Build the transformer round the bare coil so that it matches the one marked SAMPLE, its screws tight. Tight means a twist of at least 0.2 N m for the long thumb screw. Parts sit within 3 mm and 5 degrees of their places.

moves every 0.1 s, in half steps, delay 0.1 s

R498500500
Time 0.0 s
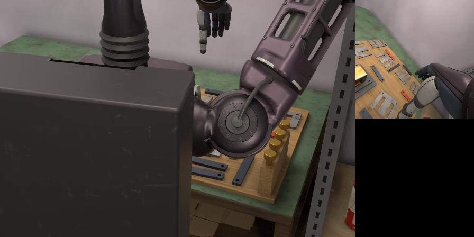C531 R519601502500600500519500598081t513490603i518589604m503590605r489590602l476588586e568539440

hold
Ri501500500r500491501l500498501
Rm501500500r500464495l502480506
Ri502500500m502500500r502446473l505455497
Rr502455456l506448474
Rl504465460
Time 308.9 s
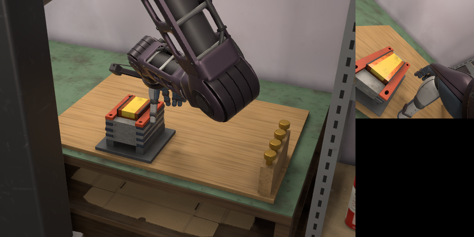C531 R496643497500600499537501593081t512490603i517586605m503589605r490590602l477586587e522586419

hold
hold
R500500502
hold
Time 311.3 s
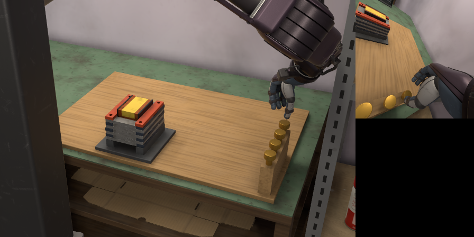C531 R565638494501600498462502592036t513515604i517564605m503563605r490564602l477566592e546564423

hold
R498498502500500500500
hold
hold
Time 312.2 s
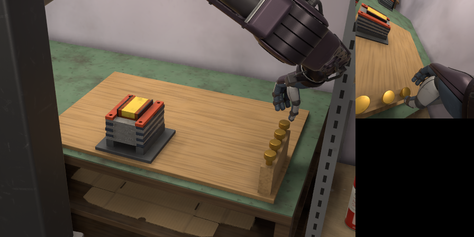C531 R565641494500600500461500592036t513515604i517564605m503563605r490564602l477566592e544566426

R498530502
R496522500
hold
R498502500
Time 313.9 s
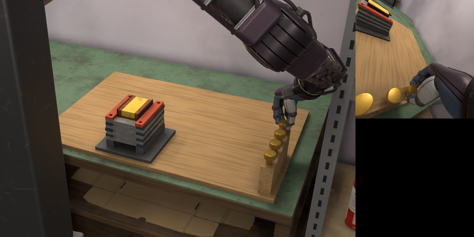C531 R565647494500600500461500592021t513520604i517552606m503554605r490548603l476552592e542570429

Rt500509498i500497499
Rt500509498i500495499m500496499r500499500l500498500
Ri500494498m500495498
hold
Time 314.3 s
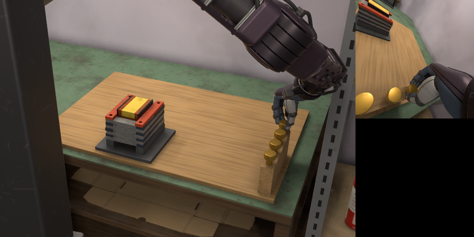C531 R565647494500600500461500592019t513523604i518553606m503554606r490548603l476549592e542570429

hold
hold
hold
R498490500
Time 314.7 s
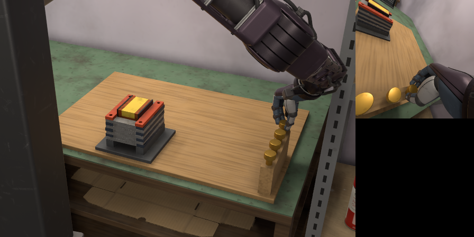C531 R565647494500600500461500592018t513522604i518552605m503554605r490547603l476548592e542570429

R498478500
R500460500
R498446500
R494432500
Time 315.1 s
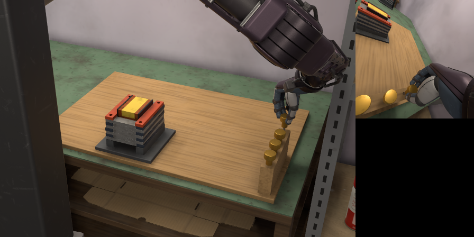C531 R565640494500600500461500592018t513522604i518552605m503554605r490547603l476548592e545565424

R486426503500498502500t501511498
R465434508500494502500t501512497i499494499m501495499
R443448513500490500500t501513497
R417464519500484500500i499493498
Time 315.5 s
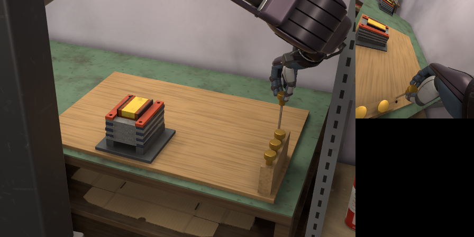C531 R559626496500600500457500590018t513523604i518552606m503554606r490547603l476548592e550556419

R398476524500480502500t501512497m500494498
R384484527500476502500
R380488529500476502500
R376488529500476500500
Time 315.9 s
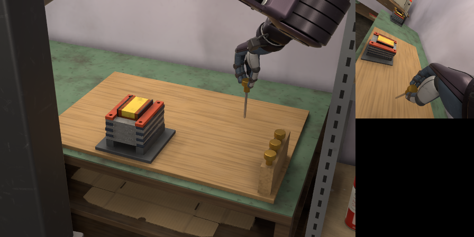C531 R536623501500600500443500582017t513523604i517552606m503554606r490547603l476548592e550558421

R378488529500476500500
R382484529500476502500
R382480527502476502500
R388478526502478500500
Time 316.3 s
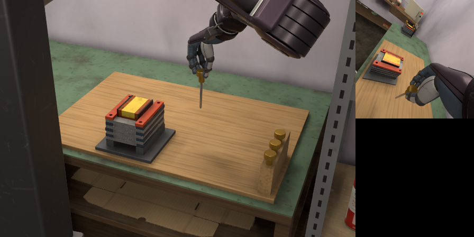C531 R511620507500600500430500571017t513523604i517552606m503554606r490547603l476548592e545566430

R398480524500480500500
R419488519500484500500
R437498514500486500500
R461514508
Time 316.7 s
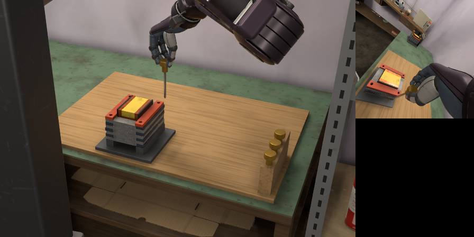C531 R493617512500600500421501562017t513523604i517552606m503554606r490547603l476548592e539572439

R480522505500496502500
R492522500
R496514500
R498506500
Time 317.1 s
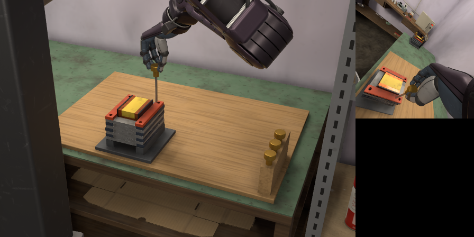C531 R490622512499600500420500560017t513523604i517552606m503554606r490547603l476548592e537574440

hold
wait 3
R498500502
R500500506
R499500510
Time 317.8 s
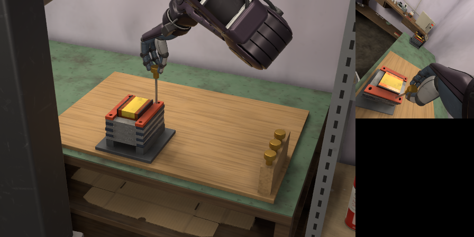C531 R491622513499600500420500560017t513523604i517552606m503554606r490547603l476548592e536574440

R499502510
R499502510t500512497i500494498m501493497
R501502510
R501500512
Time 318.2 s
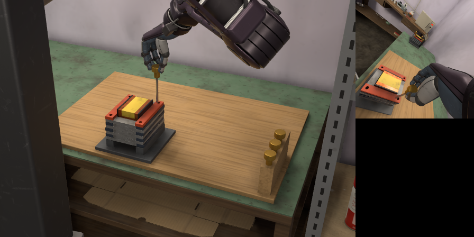C531 R491623515499600500420500560017t513523605i518552606m503554606r490547603l476548592e536574442

R499500512
R499502510
R500502506
R500502504
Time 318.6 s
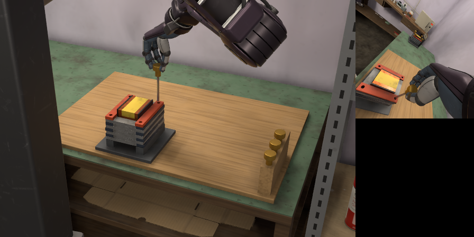C531 R492623517499600500420500560017t513523605i518552605m504553606r490547603l476548592e535575444

R498504502
R498508500
R498510498
R496510496504500498500
